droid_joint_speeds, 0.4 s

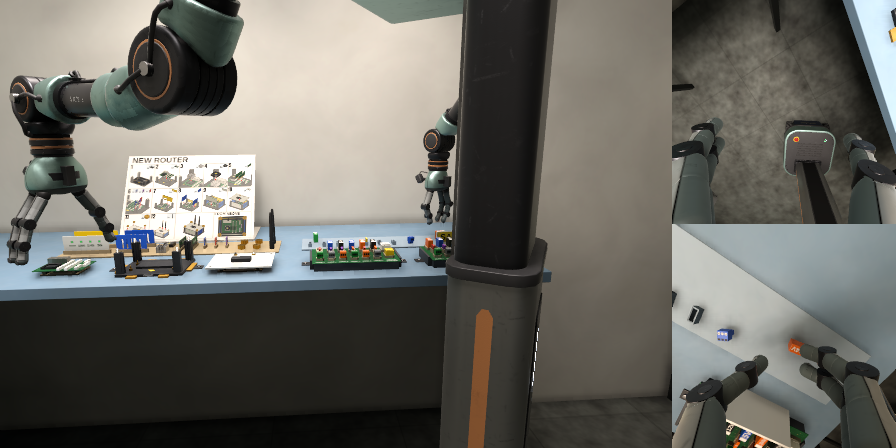R joints -44 61 72 80 -39 87, 156 -631 75, 1 0 -100, -37 -93 0, 34, tips 0 -26 146, 12 25 146, -12 25 147. L joints 24 0 69 0 -93 90, 545 237 156, 0 0 -100, 0 -100 0, 126, tips 0 75 145, 12 -74 147, -12 -74 147. Torso joints 937. Base. Camera -186 606 334, 48 -85 -21, -87 -49 -1

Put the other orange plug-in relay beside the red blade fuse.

[0.28, -0.21, -0.35, -0.05, -0.10, 0.66, 0.73, 0.000, 0.000, 0.000, 0.000, 0.000, 0.000, 0.000, 0.000, 0.000, 0.00, 0.00, 0.00, 0.00, 0.00, 0.00, 0.00, 0.000, 0.000, 0.000, 0.000, 0.000, 0.000, 0.000, 0.000, 0.000, 0.000, 0.000, 0.000, 0.000]
